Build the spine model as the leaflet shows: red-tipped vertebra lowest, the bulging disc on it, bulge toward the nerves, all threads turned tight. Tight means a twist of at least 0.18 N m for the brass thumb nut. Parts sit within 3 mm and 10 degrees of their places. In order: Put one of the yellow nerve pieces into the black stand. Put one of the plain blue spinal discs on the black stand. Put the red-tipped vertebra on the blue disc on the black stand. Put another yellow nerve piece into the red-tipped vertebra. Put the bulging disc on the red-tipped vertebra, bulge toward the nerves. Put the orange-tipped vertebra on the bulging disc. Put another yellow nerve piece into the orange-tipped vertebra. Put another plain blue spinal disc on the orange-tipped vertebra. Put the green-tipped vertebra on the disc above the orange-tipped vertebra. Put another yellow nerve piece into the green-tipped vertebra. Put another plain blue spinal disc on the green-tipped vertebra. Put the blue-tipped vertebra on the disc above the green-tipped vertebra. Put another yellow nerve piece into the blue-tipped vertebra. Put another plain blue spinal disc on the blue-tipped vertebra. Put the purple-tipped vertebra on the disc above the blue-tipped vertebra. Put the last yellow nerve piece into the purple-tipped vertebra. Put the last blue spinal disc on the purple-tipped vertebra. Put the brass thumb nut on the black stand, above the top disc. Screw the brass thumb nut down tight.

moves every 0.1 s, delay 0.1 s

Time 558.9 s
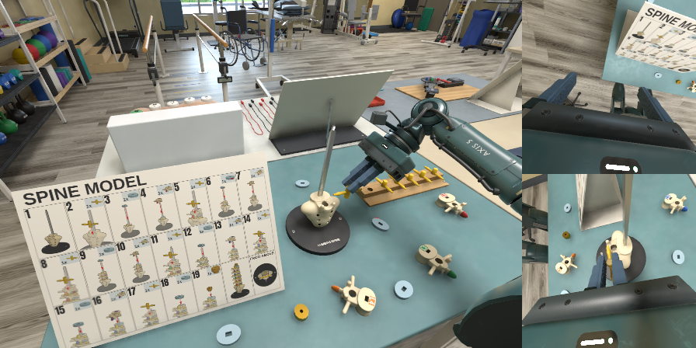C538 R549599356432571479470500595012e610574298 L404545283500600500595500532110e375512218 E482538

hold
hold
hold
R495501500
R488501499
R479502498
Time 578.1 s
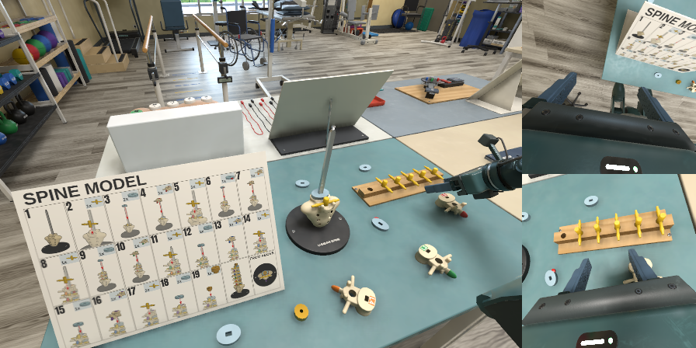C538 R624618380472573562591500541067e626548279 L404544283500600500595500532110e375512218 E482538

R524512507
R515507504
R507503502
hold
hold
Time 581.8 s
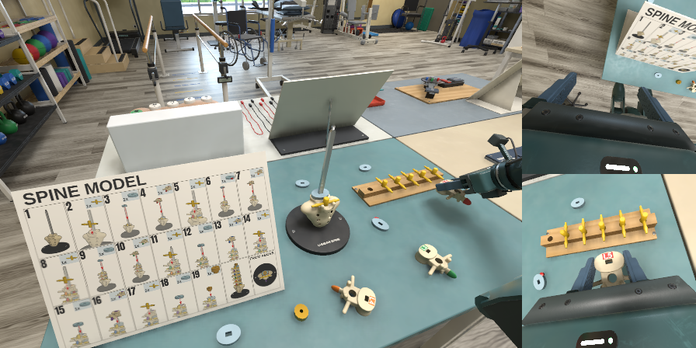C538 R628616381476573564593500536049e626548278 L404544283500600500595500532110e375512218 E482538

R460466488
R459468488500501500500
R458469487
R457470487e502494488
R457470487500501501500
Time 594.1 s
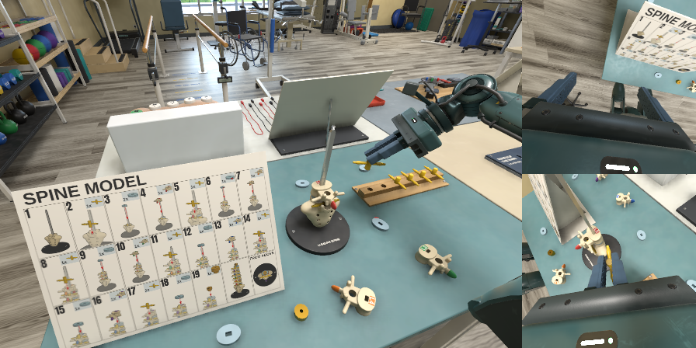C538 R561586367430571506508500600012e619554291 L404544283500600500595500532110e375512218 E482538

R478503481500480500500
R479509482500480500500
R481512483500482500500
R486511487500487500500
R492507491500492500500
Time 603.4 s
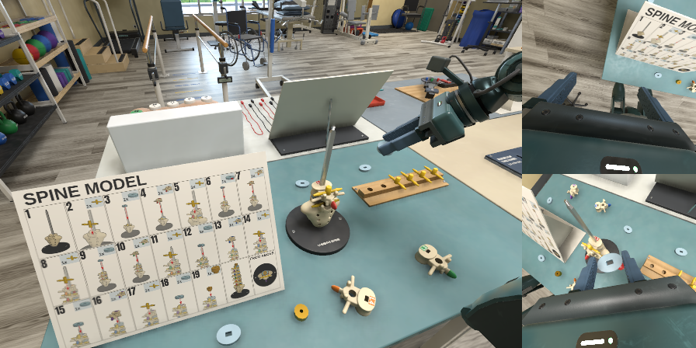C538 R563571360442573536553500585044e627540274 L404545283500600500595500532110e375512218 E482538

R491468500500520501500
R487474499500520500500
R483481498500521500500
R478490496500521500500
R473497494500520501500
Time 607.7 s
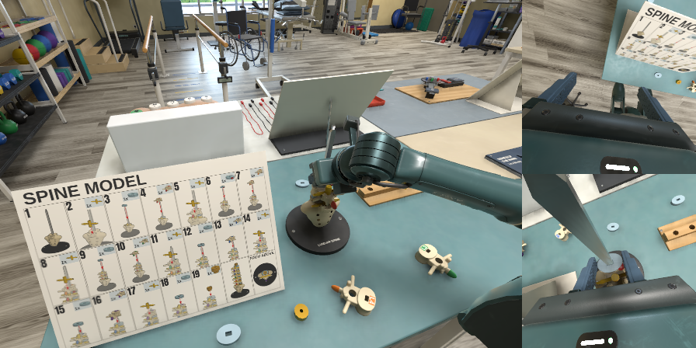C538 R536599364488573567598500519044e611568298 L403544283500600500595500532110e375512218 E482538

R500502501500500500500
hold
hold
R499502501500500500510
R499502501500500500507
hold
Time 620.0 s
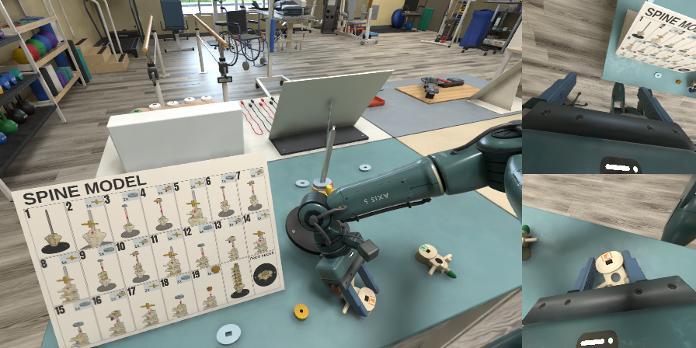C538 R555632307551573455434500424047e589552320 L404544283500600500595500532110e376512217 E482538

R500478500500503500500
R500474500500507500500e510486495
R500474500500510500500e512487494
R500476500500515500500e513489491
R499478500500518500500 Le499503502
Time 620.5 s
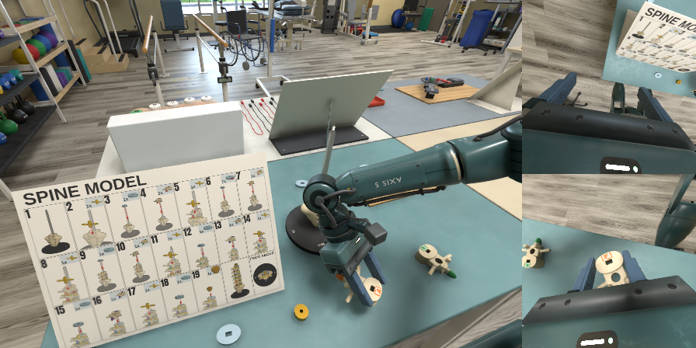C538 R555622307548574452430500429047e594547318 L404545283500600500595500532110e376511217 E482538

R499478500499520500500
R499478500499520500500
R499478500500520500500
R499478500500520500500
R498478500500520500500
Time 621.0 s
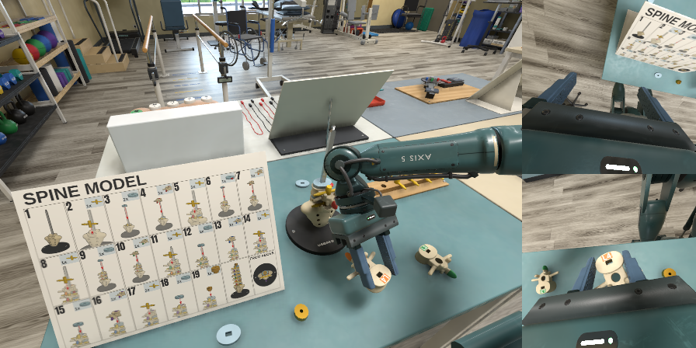C538 R554609307528573438409500459047e603544311 L403544283500600500595500532110e375512218 E482538

R498478500500520500500
R499478500500520500500
R499478500499520500500
R498478500499520500500
R498478501500520500500
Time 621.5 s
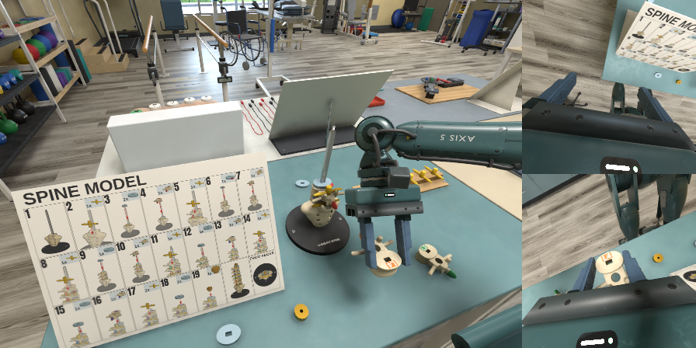C538 R553598307504573432400500494047e612542303 L403544283500600500595500532110e375512218 E482538

R499478500500520500500
R499478500500520500500
R499478501500520500500
R498478502500520500500
R498478501500520500500
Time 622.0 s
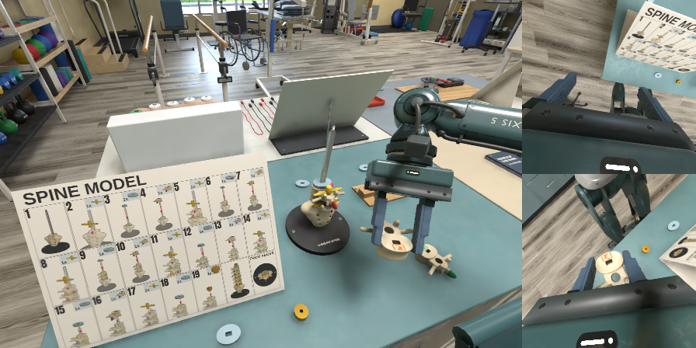C538 R552586307479574435405500530047e619543292 L403544283500600500595500532110e375512218 E482538

R499478500500520500500
R499478501500520501500
R499478502500520501500
R499478501500520500500
R499478501500520500500
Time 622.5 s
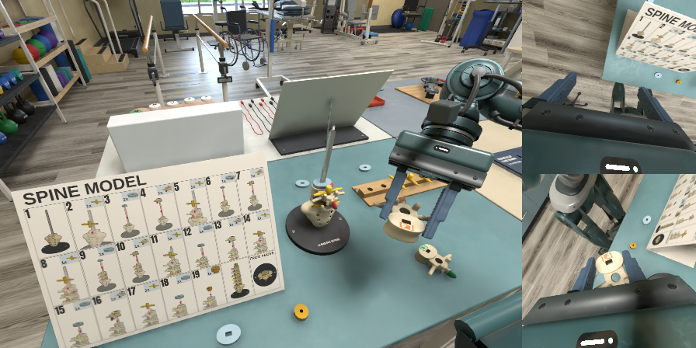C538 R552575308457573447422500563047e625546282 L403544283500600500595500532110e375512218 E482538

R498478501500520500500
R499479502499520501500
R499478502500520501500e503510486
R499478502500520500500e503511487
R499478501500520500500
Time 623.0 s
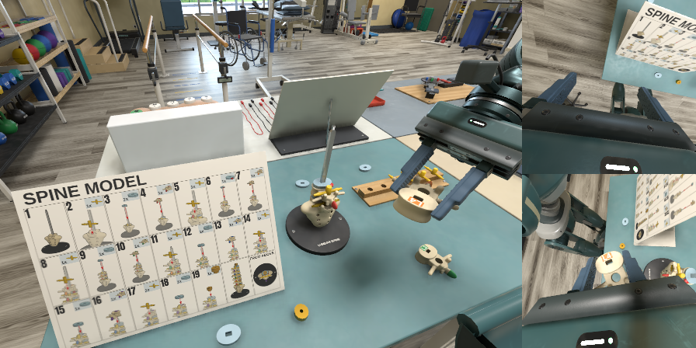C538 R551563309441573466450500586047e628549273 L403544283500600500595500532110e375512218 E482538

R499478502500520500500
R499479502500520500500
R499480504500520500500
R498483507500520501500
R497488511500520501500
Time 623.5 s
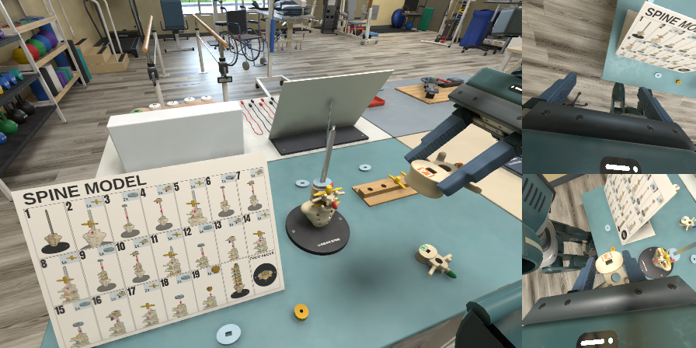C538 R551552310433574489484500599047e629552269 L404544283500600500595500532110e375512218 E482538

R495493516500520500500
R493497520500520500500
R492499522500520500500
R493500522500520500500
R493500522501520500500
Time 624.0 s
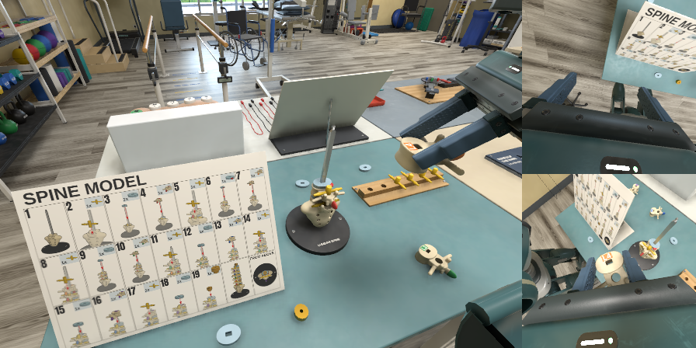C538 R548549319433573513520500598047e629552269 L404544283500600500595500532110e375512218 E482538

R493500522501520500500
R493500522500520500500
R493500521500520501500
R494499521500520501500
R494499521501520500500
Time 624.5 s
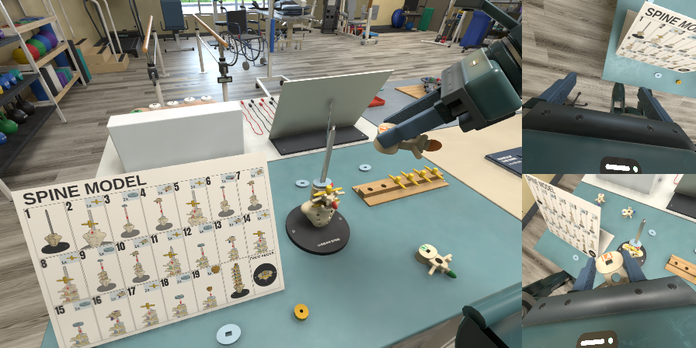C538 R544549330442573536553500585047e628548273 L404544283500600500595500532110e375512218 E482538

R493500522501520500500
R493500522500520500500
R494499521500520500500
R494499521500521500500
R493500521500521500500e488483523
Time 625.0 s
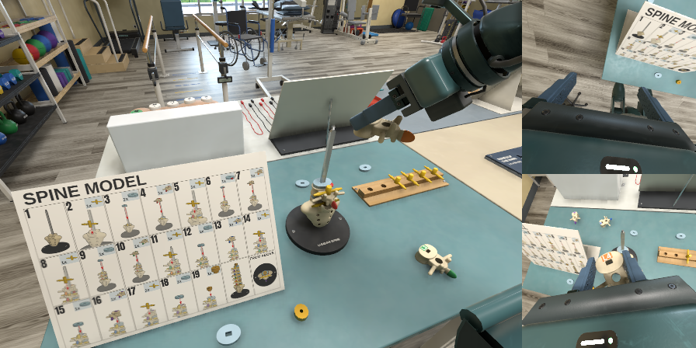C538 R541549341459573554580500560047e624542283 L404544283500600500595500532110e375512218 E482538

R494501521500521500500e486482523
R495502519501520500500e484483522
R496507516500520500500e484486521
R497511512500518500500
R498512508500516500500
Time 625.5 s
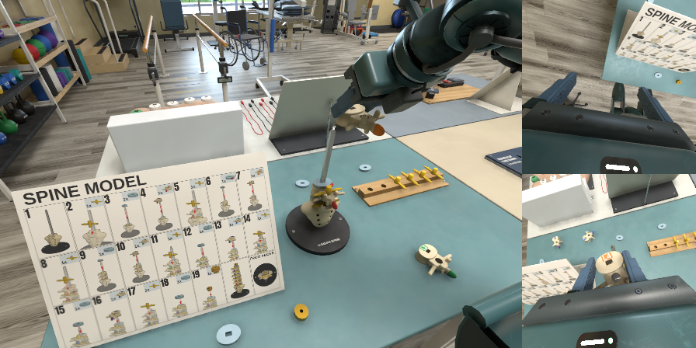C538 R538550351481573565596500528047e616533295 L404544283500600500595500532110e375512218 E482538

R498510505500512500500
R499507503500508500500
hold
hold
hold
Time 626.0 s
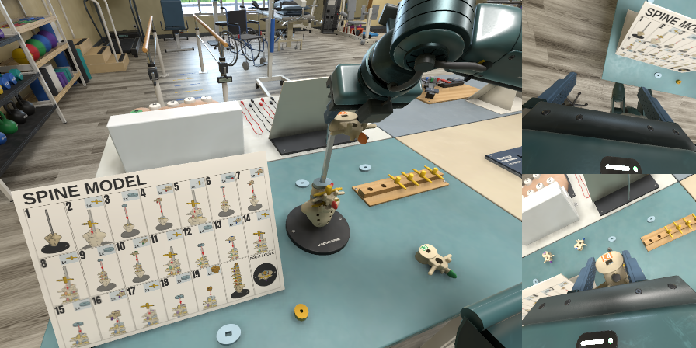C538 R537555354494574568600500509047e611531300 L404544283500600500595500532110e375512218 E482538

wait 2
R500500504
R499501508
R498502515
R498503520
R499504519
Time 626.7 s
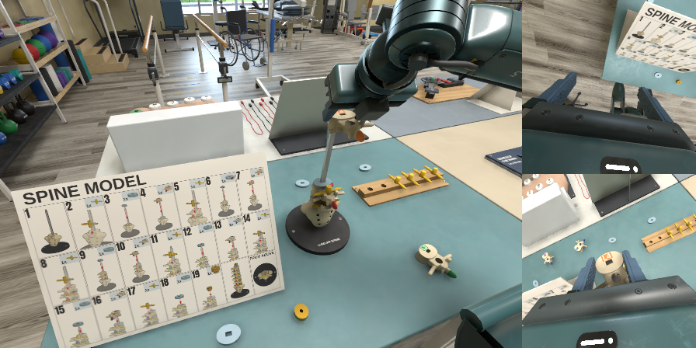C538 R537555357494574567600500509047e611531301 L404544283500600500595500532110e375512218 E482538

R499505514
R499506507
R499507502
R500505500
R500503500
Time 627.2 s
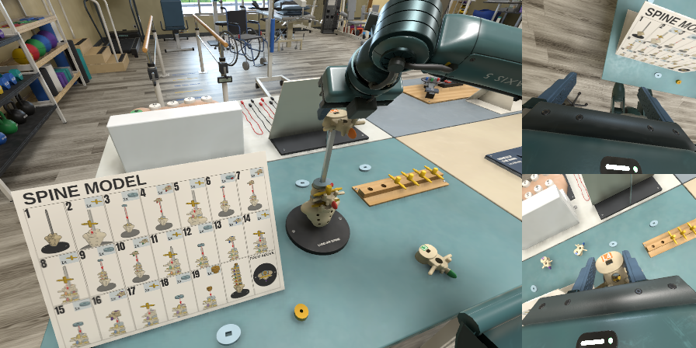C538 R536558363494574568600500509047e609532303 L404544283500600500595500532110e375512218 E482538

R500502500
hold
hold
hold
R500502500
R500507500
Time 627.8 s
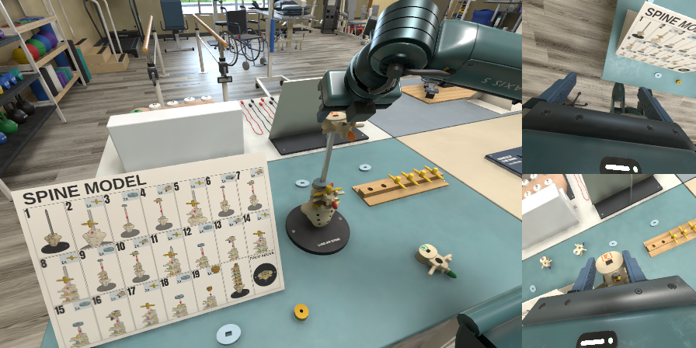C538 R536559363494573568600500509047e609532303 L404544283500600500595500532110e375512218 E482538

R500518500
R500529500e504507498
R500540500e505511498
R499547500e503512500
R499550501
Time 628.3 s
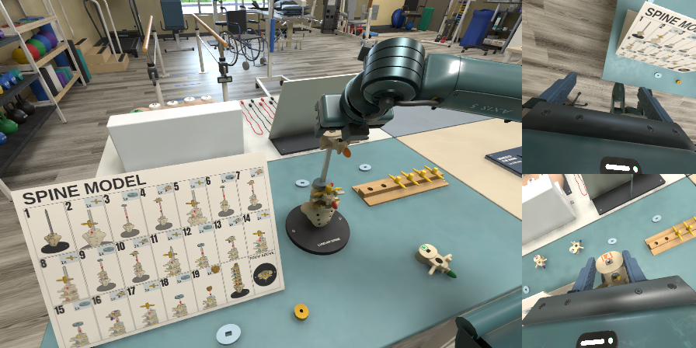C538 R536570364494573568600500509047e610535303 L403544283500600500595500532110e375512218 E482538

R500548500
R500539500
R500529500500499500500
R499517500
R499508500
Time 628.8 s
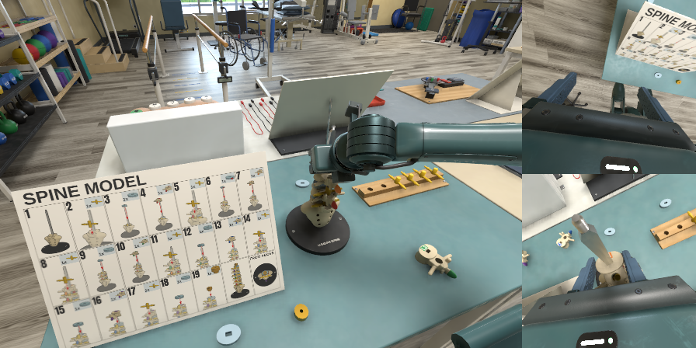C538 R536592363494573568600500509047e610542304 L404544283500600500595500532110e375512218 E482538

R500503500
hold
hold
R500500500500500500510
R500500500500500500507
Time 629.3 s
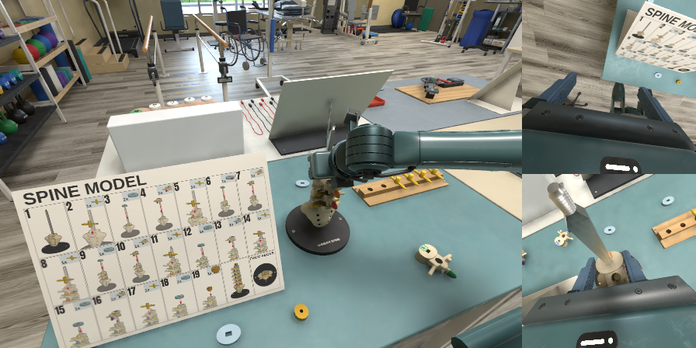C538 R536595364494573568600500510047e610543304 L403544283500600500595500532110e375512218 E482538

hold
hold
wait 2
R500498498
R500496495
R501491489
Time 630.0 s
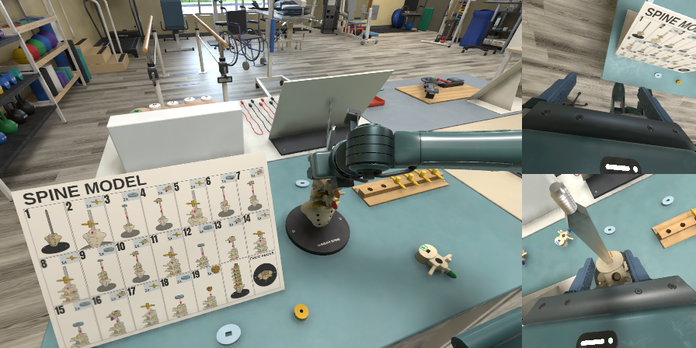C538 R536594363493573568600500510054e610543304 L404544283500600500595500532110e375512218 E482538

R504487485
R512484485
R522484488500499500500
R533486496500498500500
R541489505500497500500
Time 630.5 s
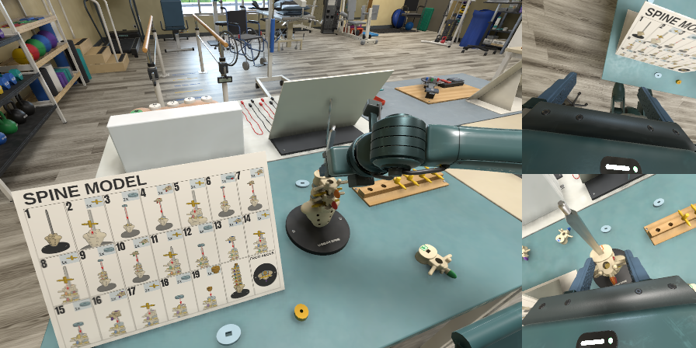C538 R543587356493573568599500511054e616543297 L404544283501600500595500532110e375512218 E482538

R546495514500497500500
R547501519501496500476
R546508522501496500500
R544514525501497500500
R541520527500497500500
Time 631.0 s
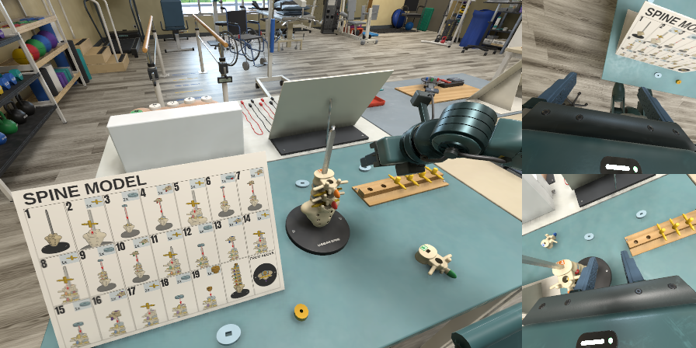C538 R566587365488572568599500517038e626548277 L403544283501600500595500532110e375512218 E482538

R540522528500496500500
R540522527501496500500
R540523527501497500500
R539523528501497500500
R538523528500496500500
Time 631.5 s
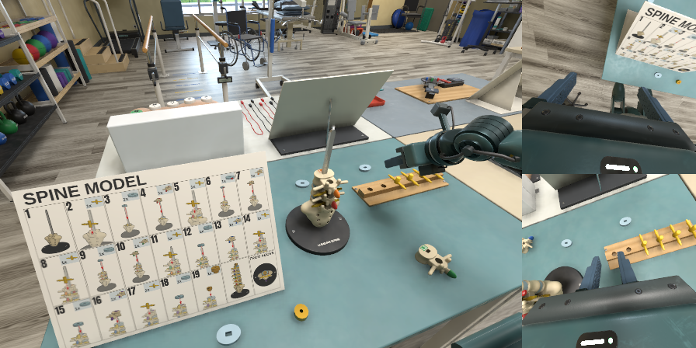C538 R587598380484572568597501523030e627548275 L403544283500600500595500532110e375512218 E482538

R538523528500496500500
R538524527500496500500
R538524527501496500500
R538524527501497499500e486501530
R534521525501497499500e484502532
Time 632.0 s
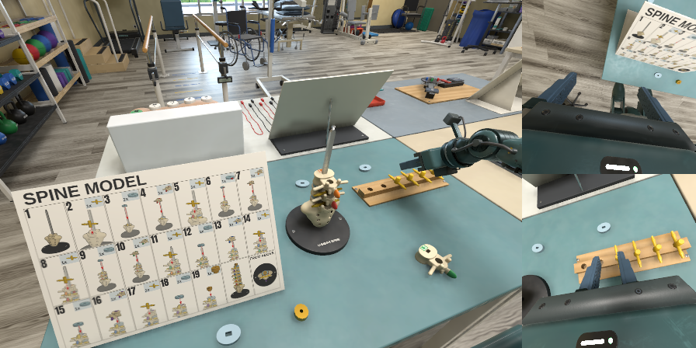C538 R607611394479571567596501529030e623549285 L404544283500600500595500532110e375512218 E482538

R528518522501497500500
R520513516
R512509509500499500500
R505503504
R501501501
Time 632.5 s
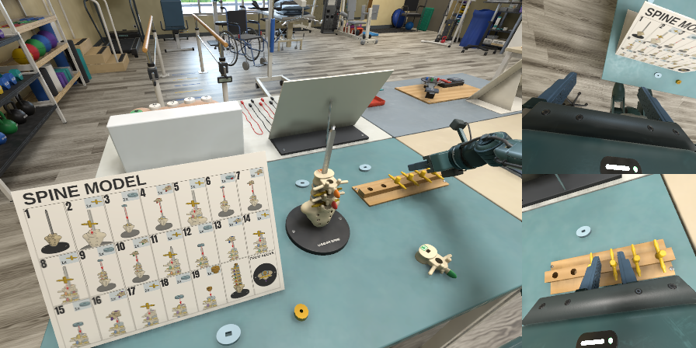C538 R618618403477571567595500532030e615552298 L403544283500600500595500532110e375512218 E482538

hold
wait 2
R500504501
R500509503
R500516504
R500519504500501500491
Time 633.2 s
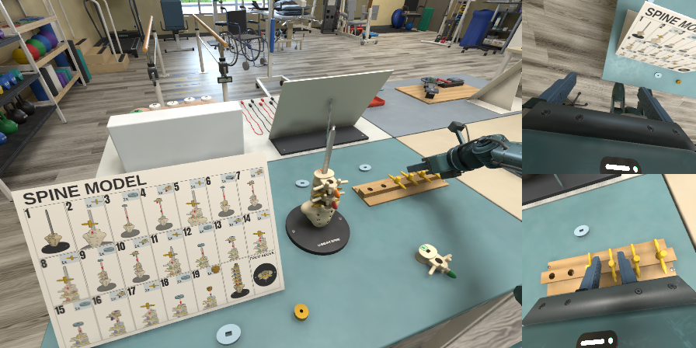C538 R619620404477571567595500532030e614553299 L404544283500600500595500532110e375512218 E482538

R500516502
R500510501
R500505500
hold
hold
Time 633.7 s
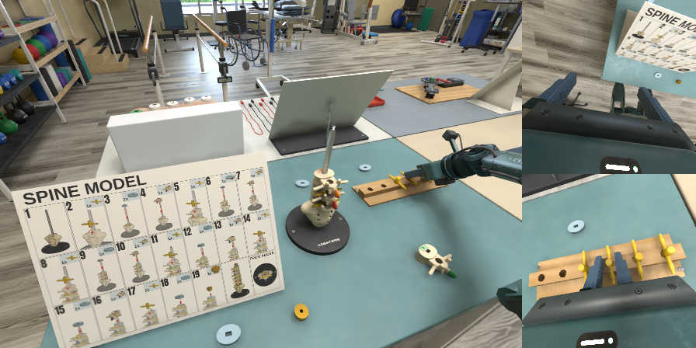C538 R619627405478571567595500532021e611557302 L404544283500600500595500532110e375512218 E482538

R500499500500500500479
hold
R500500500
hold
hold
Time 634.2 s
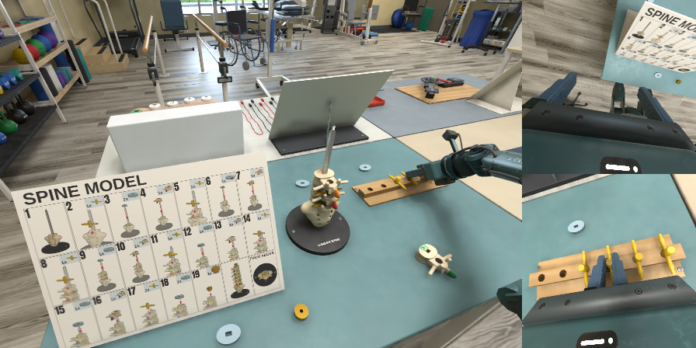C538 R619626405478571567595500532012e611557302 L404544283500600500595500532110e375512218 E482538

hold
R500496500
R500491500
R500482500
R498475499500499500500
R494472494500495500500
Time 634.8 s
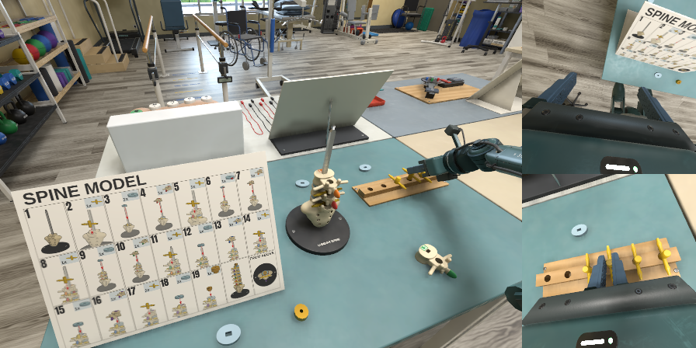C538 R619621405478571567595500532012e613555301 L403544283500600500595500532110e375512218 E482538

R487474490500491500500
R479477484500486500500
R473479480500482500500
R470480478500480500500
R468481477500480501500
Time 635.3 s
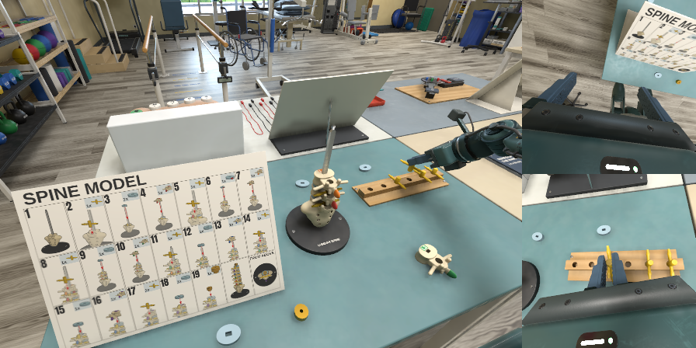C538 R609609397464571561586500552012e619549293 L404544283500600500595500532110e375512218 E482538

R468481477500479501500
R469481477500479500500
R469481477500479500500
R469481477500480500500
R469480477500480500500
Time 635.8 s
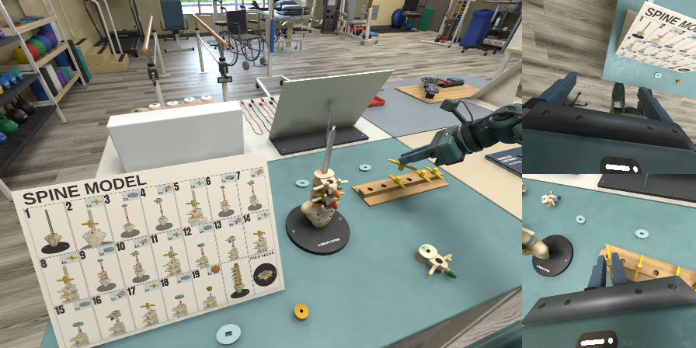C538 R593599385445571544562499579012e622548288 L404544283500600500595500532110e375512218 E482538

R469481476499479500500
R469481476499479501500
R469481477500480501500
R469481477500480500500
R469481477500480500500
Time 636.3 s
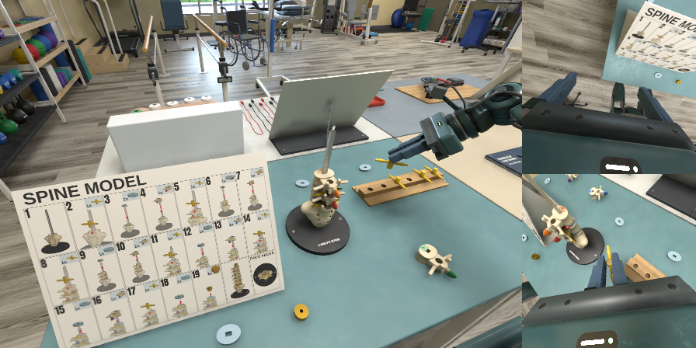C538 R577589373432571521530499596012e622547287 L404544283500600500595500532110e375512218 E482538

R470481477499480500500
R470482477499480500500e495493510 Le500500500
R469485478500479500500
R468488480500480500500
R467497484499481500500
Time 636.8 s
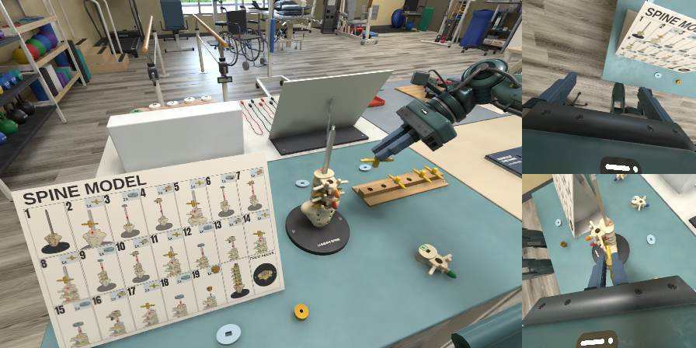C538 R561580361430571496493499600012e620544291 L404544283500600500595500532110e375512218 E482538

R468503488499482501500
R475506492500486501500
R484505496500491500500
R493502498
R498501499500499500500
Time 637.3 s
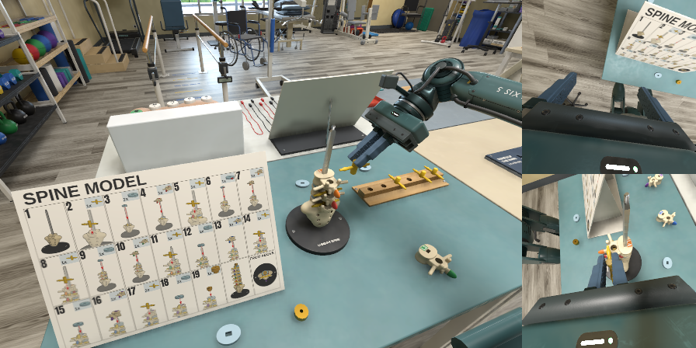C538 R548581356433571478469500595012e615543299 L404544283500600500595500532110e375512218 E482538

hold
hold
hold
R495501500
R489501500
R479502499500499500500
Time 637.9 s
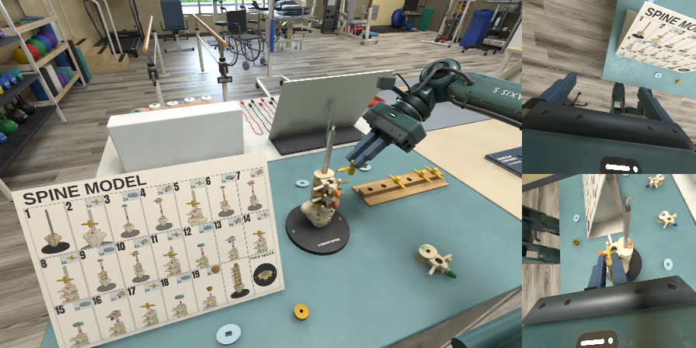C538 R548581356433571478469500595012e614543299 L403544283500600500595500532110e375512218 E482538

R474504498
R478507498
R486508499
R494510499e498498502
R498511500
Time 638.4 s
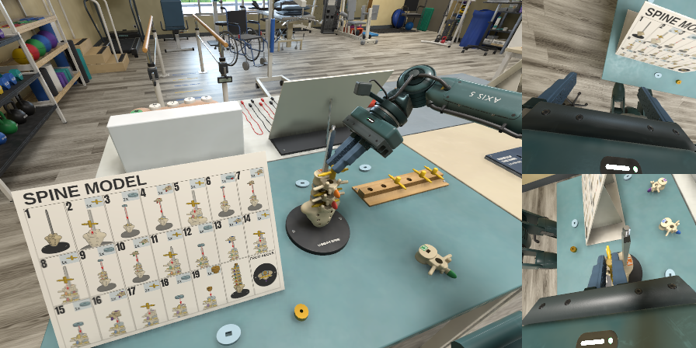C538 R537584355433571477468500595012e612544303 L403544283500600500595500532110e375512218 E482538

R499511500
R500511500
R500508500
R500505500
R500502500
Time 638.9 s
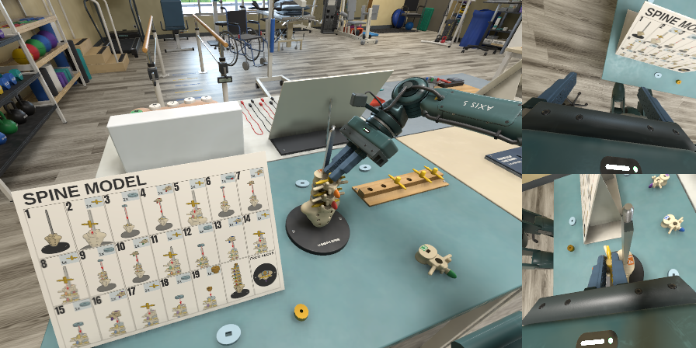C538 R537590355433571477468500595012e611544303 L404544283500600500595500532110e375512218 E482538

hold
hold
R500502500
hold
R500503500
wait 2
R500502500500499500510
R500502500500499500506
